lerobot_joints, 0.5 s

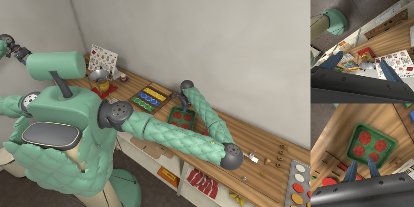R joints 101 107 -103 135 -94 91 -92, 412 -569 215, 0 0 -100, 87 50 0, 32. L joints 111 99 -89 110 117 -97 -56, 518 639 423, 12 -41 -90, 96 28 0, 110. Torso joints 761. Base. Camera -454 -516 1098, 70 13 -70, 17 -99 -1
{"right_j1.pos": 101.2, "right_j2.pos": 107.2, "right_j3.pos": -102.6, "right_j4.pos": 134.6, "right_j5.pos": -93.6, "right_j6.pos": 90.6, "right_j7.pos": -92.2, "right_grip.pos": 29, "left_j1.pos": 110.5, "left_j2.pos": 99.0, "left_j3.pos": -89.4, "left_j4.pos": 110.0, "left_j5.pos": 116.5, "left_j6.pos": -97.4, "left_j7.pos": -56.2, "left_grip.pos": 100, "t1.pos": 761.2, "forward.pos": 0.0, "left.pos": 0.0, "turn_left.pos": 0.0}

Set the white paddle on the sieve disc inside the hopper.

{"right_j1.pos": 100.3, "right_j2.pos": 116.9, "right_j3.pos": -100.6, "right_j4.pos": 126.9, "right_j5.pos": -94.4, "right_j6.pos": 91.7, "right_j7.pos": -106.2, "right_grip.pos": 29, "left_j1.pos": 110.5, "left_j2.pos": 98.8, "left_j3.pos": -89.3, "left_j4.pos": 109.8, "left_j5.pos": 116.6, "left_j6.pos": -97.6, "left_j7.pos": -56.1, "left_grip.pos": 100, "t1.pos": 759.9, "forward.pos": 0.0, "left.pos": 0.0, "turn_left.pos": 0.0}
